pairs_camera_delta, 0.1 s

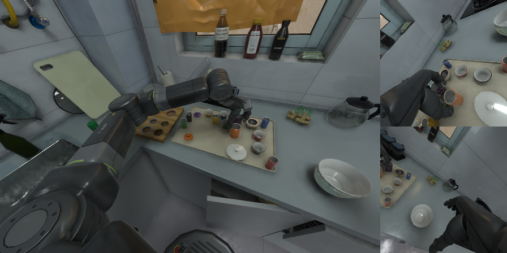R 428 61 199, 8 71 70, 52 -63 58, 96, tips 15 -12 123, 21 106 124, 4 106 125, -13 107 122, -28 104 102. L 201 -20 541, 8 71 70, -87 39 -29, 55, tips 15 -11 124, 24 -82 125, 6 -82 125, -10 -40 66, -21 -39 59. Base. Head 32 37. Camera 1272, -8 -71 -70

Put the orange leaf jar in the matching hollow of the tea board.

R: position x=+0 y=+0 z=+0 rotation rx=+0.0 ry=+0.0 rz=+0.0 | L: position x=+1 y=+5 z=+5 grip=+1 thumb thumb_x=+0 thumb_y=+0 thumb_z=+0 index index_x=+0 index_y=+0 index_z=+0 middle middle_x=+0 middle_y=+0 middle_z=+0 ring ring_x=+0 ring_y=+0 ring_z=+0 little little_x=+0 little_y=-1 little_z=+0 | base forward=+0 left=+0 turn_left=+0.0
